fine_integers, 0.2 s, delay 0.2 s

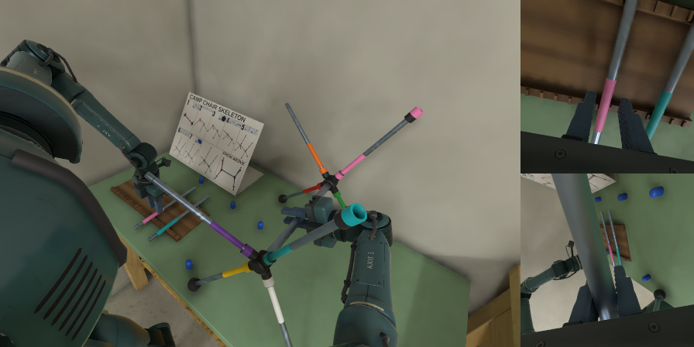R 506 94 214, -38 82 -44, 18 -40 -90, 18. L 221 430 50, 0 0 -100, 44 -90 0, 28. Base. Camera 206 -227 677, 42 67 -61, 87 -48 8
50624,9397,21427,-19871,-4384,2745,1833,22102,42977,5019,-30596,-7092,11,2815,0,0,0

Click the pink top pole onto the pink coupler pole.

50613,9289,20739,-19873,-4386,2770,16,22225,42970,2494,-30667,-7037,17,15,3,2,2
